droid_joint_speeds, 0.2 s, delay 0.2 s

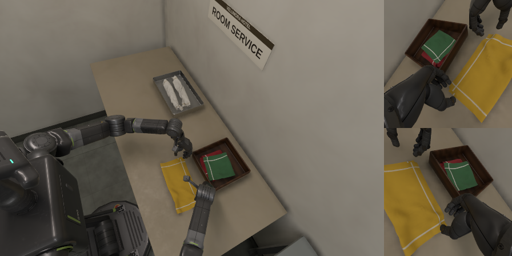R joints 88 30 -102 76 87 -55 23, 552 -119 869, -31 -5 -95, 85 44 -29, 33, tips 15 22 124, 21 71 125, 4 71 125, -12 72 122, -27 73 110. L joints 61 22 -52 74 57 -84 12, 557 115 885, -33 5 -94, -84 45 32, 33, tips 15 -23 125, 21 -71 125, 4 -71 125, -13 -72 122, -27 -74 109. Torso joints 307. Base. Camera 325 -314 1875, 31 47 -82, 89 -45 8

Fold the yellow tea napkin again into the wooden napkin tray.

[0.00, -0.01, 0.00, -0.01, 0.00, 0.00, 0.00, 0.65, 0.000, 0.000, 0.000, 0.000, 0.000, 0.000, 0.000, 0.000, 0.000, 0.000, 0.000, 0.000, 0.000, 0.000, 0.000, 0.00, 0.00, 0.00, 0.00, 0.00, 0.00, 0.00, 0.65, 0.000, 0.000, 0.000, 0.000, 0.000, 0.000, 0.000, 0.000, 0.000, 0.000, 0.000, 0.000, 0.000, 0.000, 0.000, 0.000, 0.000, 0.000, 0.00]
